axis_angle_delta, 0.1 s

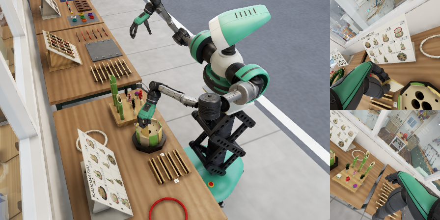R 323 -501 468, 0 0 -100, 100 0 0, 96, tips 15 -12 123, 21 106 124, 4 106 125, -13 107 122, -28 104 102. L 528 21 228, 0 -2 -100, -85 -53 1, 4, tips 16 -36 124, 24 -55 126, 7 -55 125, -10 -43 56, -22 -42 51. Base. Camera 846 971 1241, -31 -67 -67, -91 42 0

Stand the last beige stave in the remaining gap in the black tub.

right position: 0.0 0.0 0.0; rotation: 0.87 -0.47 0.16 0.1
left position: 0.4 -1.3 -0.1; rotation: 0.04 -0.01 1.00 11.5; gripper: 0.0; thumb: 0.2 -1.7 -0.6; index: -0.2 0.8 -0.3; middle: -0.1 0.7 -0.3; ring: 0.0 0.0 0.0; little: 0.0 0.0 0.0
base: 0.0 0.0 0.0
